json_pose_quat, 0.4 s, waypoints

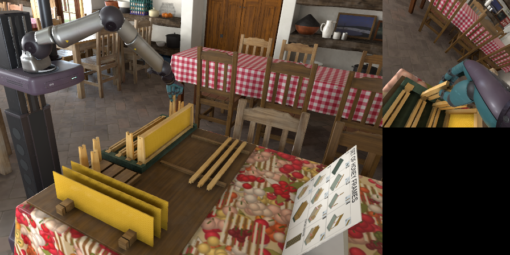R 434 504 923, 0 4 -100, 0 100 4, 5, tips 15 36 124, 24 56 125, 7 56 125, -10 43 56, -22 42 51. Base. Camera 1234 -802 1526, -41 79 -45, 88 48 5
{"arm": {"position": [0.434, 0.504, 0.923], "rotation": [0.002, 0.002, -1.000, -0.021], "gripper": 0.005, "thumb": [0.015, 0.036, 0.124], "index": [0.024, 0.056, 0.125], "middle": [0.007, 0.056, 0.125], "ring": [-0.010, 0.043, 0.056], "little": [-0.022, 0.042, 0.051]}, "base": [0.000, 0.000, 0.000]}

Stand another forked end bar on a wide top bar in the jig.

{"arm": {"position": [0.435, 0.503, 0.917], "rotation": [0.000, 0.002, -1.000, -0.024], "gripper": 0.000, "thumb": [0.017, 0.052, 0.118], "index": [0.022, 0.047, 0.122], "middle": [0.006, 0.047, 0.121], "little": [-0.021, 0.041, 0.051]}}
